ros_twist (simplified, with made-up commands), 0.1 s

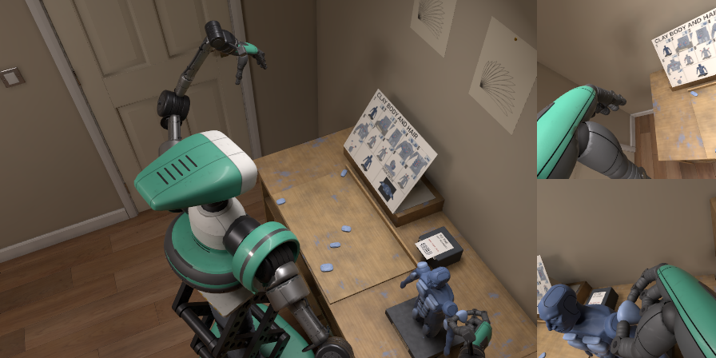R 346 -628 312, 35 82 -45, 92 -40 -1, 15, tips 17 26 107, 17 67 107, 6 45 63, -10 43 56, -22 42 51. L 432 305 629, 0 0 -100, -100 0 0, 96, tips 15 12 123, 21 -106 124, 4 -106 125, -13 -107 122, -28 -104 102. Base. Camera -402 -818 1633, 41 54 -74, 73 -67 -9

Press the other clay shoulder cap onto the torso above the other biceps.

right_twist: {linear: {x: 0.006, y: 0.004, z: -0.007}, angular: {x: 0.00, y: 0.00, z: 0.00}}
right_gripper: {position: 0.000}
right_thumb: {thumb_x: 0.000, thumb_y: 0.000, thumb_z: 0.000}
right_index: {index_x: 0.000, index_y: 0.000, index_z: 0.000}
right_middle: {middle_x: 0.000, middle_y: 0.000, middle_z: 0.000}
right_ring: {ring_x: 0.000, ring_y: 0.000, ring_z: 0.000}
right_little: {little_x: 0.000, little_y: 0.000, little_z: 0.000}
left_twist: {linear: {x: 0.000, y: 0.000, z: 0.000}, angular: {x: 0.00, y: 0.00, z: 0.00}}
left_gripper: {position: 0.096}
left_thumb: {thumb_x: 0.000, thumb_y: 0.000, thumb_z: 0.000}
left_index: {index_x: 0.000, index_y: 0.000, index_z: 0.000}
left_middle: {middle_x: 0.000, middle_y: 0.000, middle_z: 0.000}
left_ring: {ring_x: 0.000, ring_y: 0.000, ring_z: 0.000}
left_little: {little_x: 0.000, little_y: 0.000, little_z: 0.000}
cmd_vel: {linear: {x: 0.000, y: 0.000}, angular: {z: 0.00}}
